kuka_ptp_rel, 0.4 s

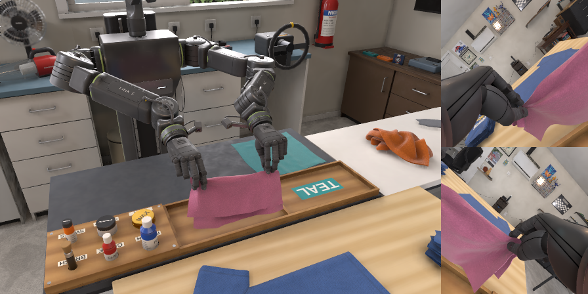R joints 103 9 -118 66 42 -43 89, 745 -9 167, 46 3 -89, 88 6 46, 0, tips 16 44 101, 22 53 106, 4 42 103, -8 36 47, -18 35 42. L joints 85 33 -85 72 36 -42 57, 760 171 171, 47 -3 -88, -88 6 -47, 0, tips 15 -20 104, 17 -33 102, 4 -31 101, -9 -36 47, -18 -35 42. Torso joints 639. Base. Camera 1345 -188 618, -81 32 -49, 37 93 -1

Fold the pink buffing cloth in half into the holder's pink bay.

R: PTP_REL {A1 -5.03, A2 -0.25, A3 0.35, A4 -1.04, A5 -6.94, A6 0.03, A7 4.17}
L: PTP_REL {A1 -4.05, A2 -0.28, A3 0.92, A4 -0.50, A5 -5.04, A6 1.69, A7 2.88}
